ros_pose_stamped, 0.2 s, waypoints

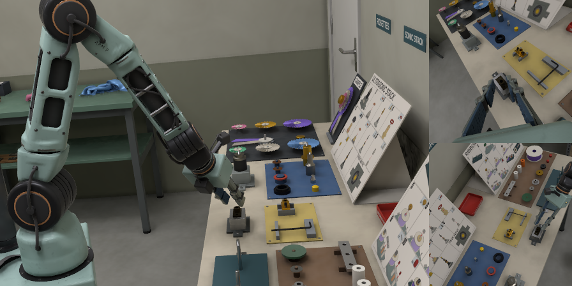R 458 157 86, 45 47 -76, 72 -70 0, 32. Base. Camera 131 -1048 646, 23 92 -31, 96 -27 -10
pose: {position: {x: 0.4581, y: 0.1569, z: 0.0858}, orientation: {x: -0.863, y: -0.366, z: -0.320, w: 0.136}}
gripper: {position: 0.0319}
base: {forward: 0.0000, left: 0.0000, turn_left: 0.000}

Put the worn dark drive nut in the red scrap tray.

pose: {position: {x: 0.4585, y: 0.1570, z: 0.0860}, orientation: {x: -0.863, y: -0.366, z: -0.319, w: 0.136}}
